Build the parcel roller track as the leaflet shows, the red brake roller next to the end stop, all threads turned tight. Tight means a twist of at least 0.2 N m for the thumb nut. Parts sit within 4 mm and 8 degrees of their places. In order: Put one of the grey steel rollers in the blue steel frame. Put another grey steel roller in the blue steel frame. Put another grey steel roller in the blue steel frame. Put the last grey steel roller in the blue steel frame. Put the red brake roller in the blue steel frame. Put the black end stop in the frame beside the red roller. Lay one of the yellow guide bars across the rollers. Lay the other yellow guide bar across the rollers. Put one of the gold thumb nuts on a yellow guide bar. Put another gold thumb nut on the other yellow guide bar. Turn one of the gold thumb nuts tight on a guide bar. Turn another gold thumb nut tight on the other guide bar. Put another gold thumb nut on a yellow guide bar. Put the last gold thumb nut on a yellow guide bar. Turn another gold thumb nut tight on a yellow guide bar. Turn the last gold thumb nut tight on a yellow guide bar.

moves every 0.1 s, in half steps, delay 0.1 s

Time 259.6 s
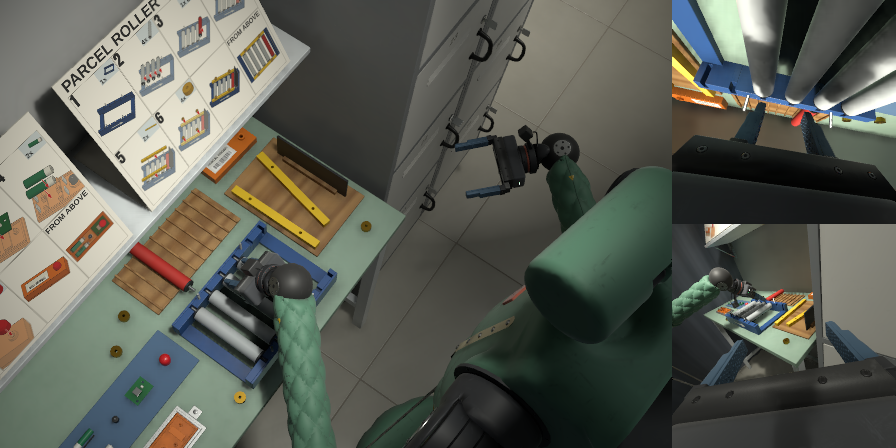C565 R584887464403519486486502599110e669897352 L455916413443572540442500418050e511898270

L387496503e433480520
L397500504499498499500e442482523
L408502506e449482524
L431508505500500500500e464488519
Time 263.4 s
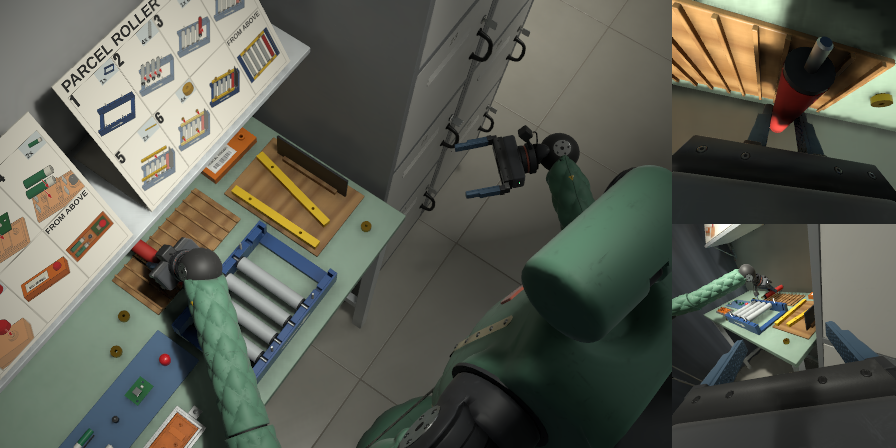C565 R584887464403519486486502599110e669897351 L416918422444573539443500418031e491892283

L576434499e521510498
L603466499e542518495
L613486500e552522496
L613496500e555524496
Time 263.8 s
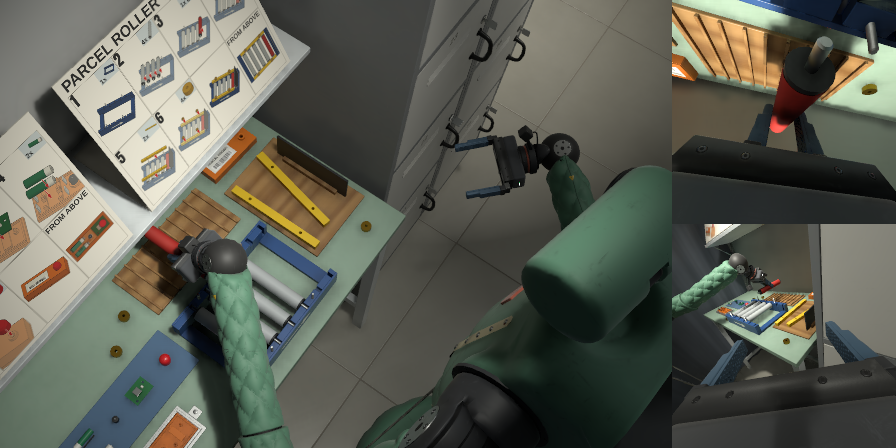C565 R585887464403519486486502599110e669897351 L431909421444573539443500418031e495894282

L616498500e558522496
L612498499e559520497
L613498500e561520498
L615498499e561518498
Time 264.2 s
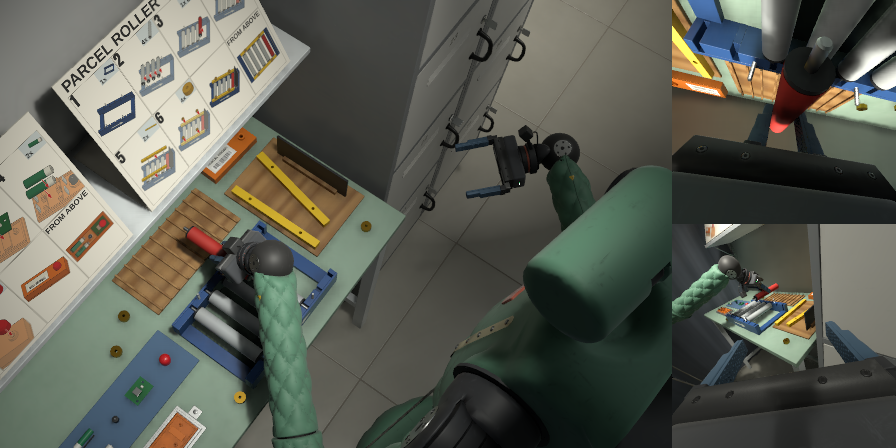C565 R585887464403519486486502599110e669897351 L457909421444573539443500418031e511899280

L612498499e559516500
L606500499e558514499
L600508499e558514499
L575520498
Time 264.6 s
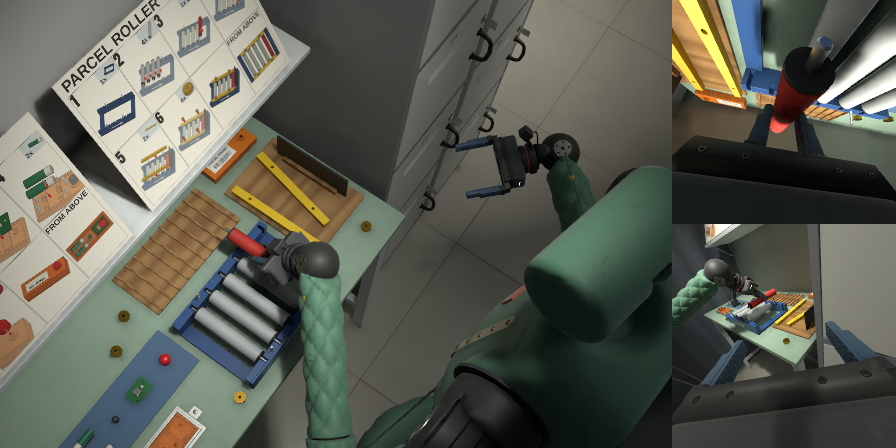C565 R585887464403519486486502599110e669897351 L479910421444573539443500418031e523902279

L547532496
L521538498
L508534497
L501520499
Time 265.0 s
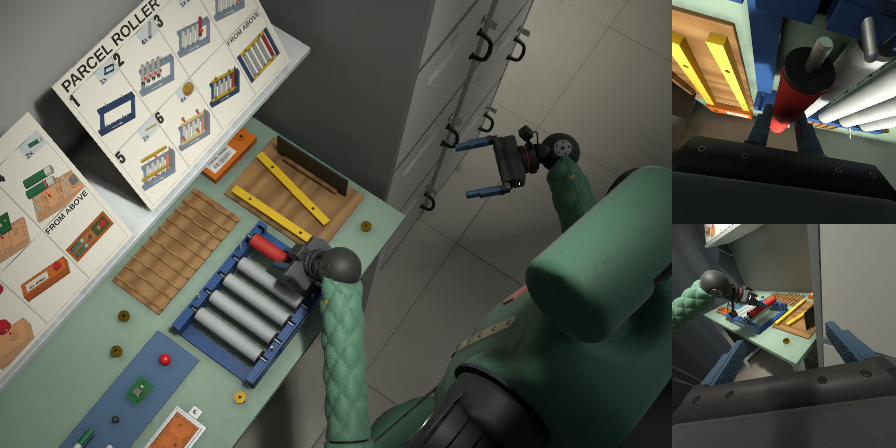C565 R585887464403519486486502599110e669897351 L486918421444573539443500418031e527903277

hold
L501496499
hold
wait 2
L498496496
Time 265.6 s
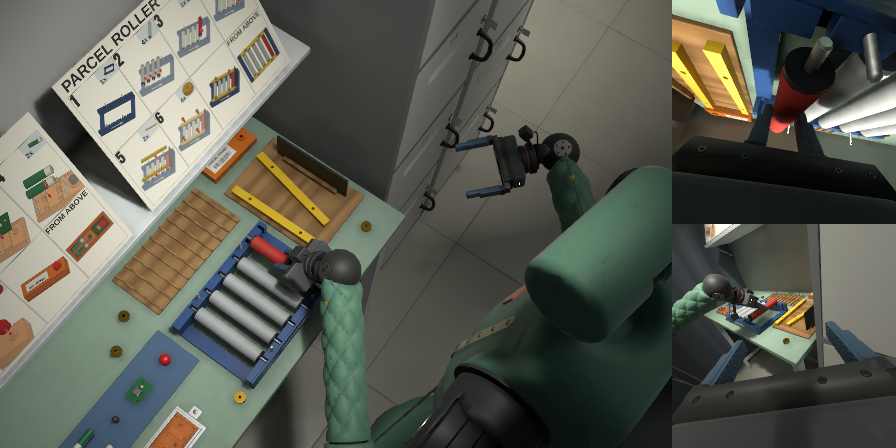C565 R585887464403519486486502599110e669897351 L486919421444573539443500418031e527903277

hold
hold
hold
L501506496501500501500
L501518496
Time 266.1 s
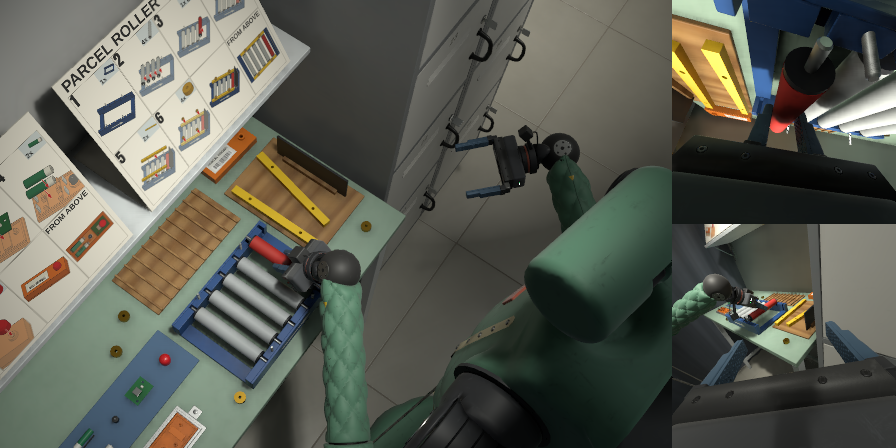C565 R585887464403519486486502599110e669897351 L486919421444573539443500418031e527903276

L500522494e508500494
L501520496
L503518497
L503516497
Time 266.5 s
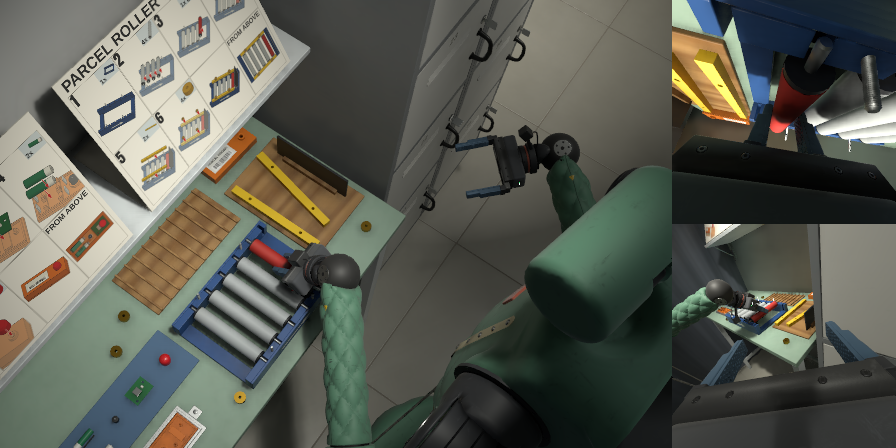C565 R585887464403519486486502599110e669897351 L486924421444573539443500418031e529903275

L500508497
hold
hold
hold
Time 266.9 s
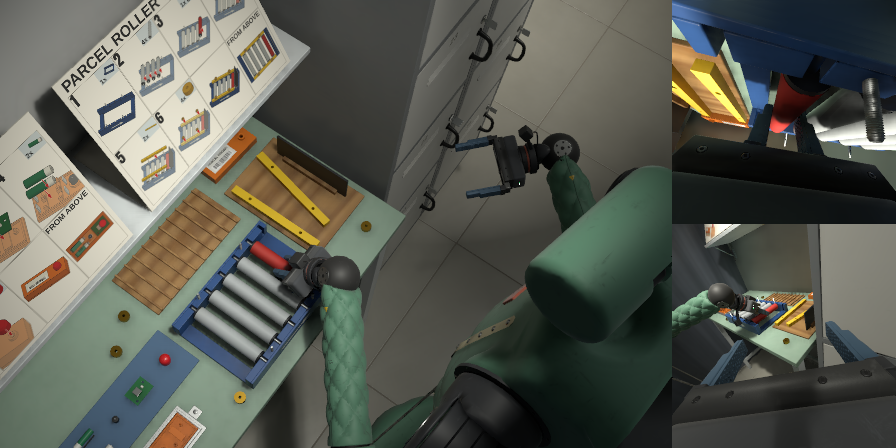C565 R585887464403519486486502599110e669897351 L486926421444573539443500418031e529903275

L500498497500500500510
L500498497500500500508
hold
hold
L501488499
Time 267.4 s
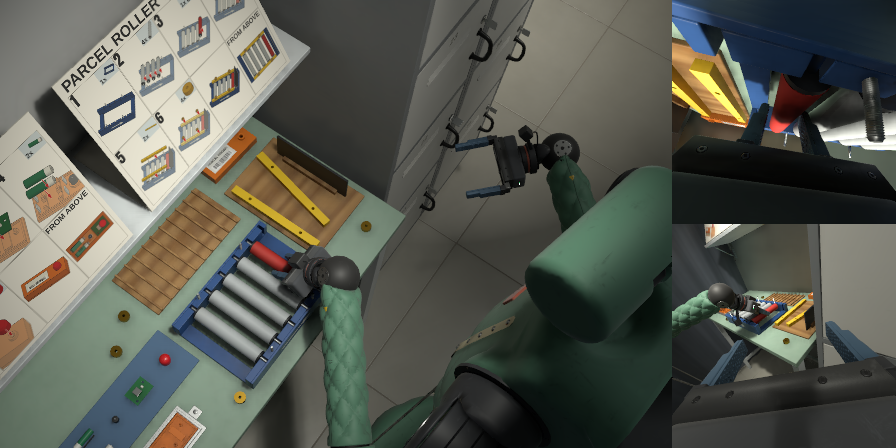C565 R585887464403519486486502599110e669897351 L486926421444573539443500418039e529903275

L501472499
L508458515501500501491
L519452544
L531456576e514508588
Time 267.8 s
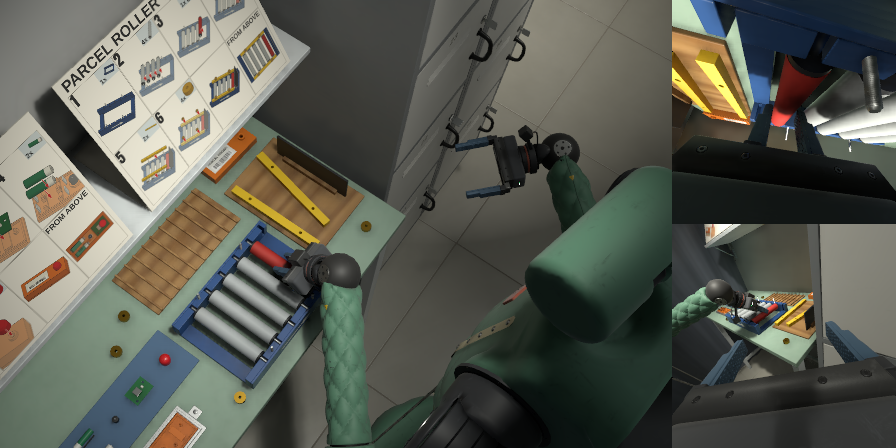C565 R585887464403519486486502599110e669897351 L486922422444573539443500418031e528903276

L534464593e519506604
L539474597e521502605
L540474599e516496604
L540476596e518492602
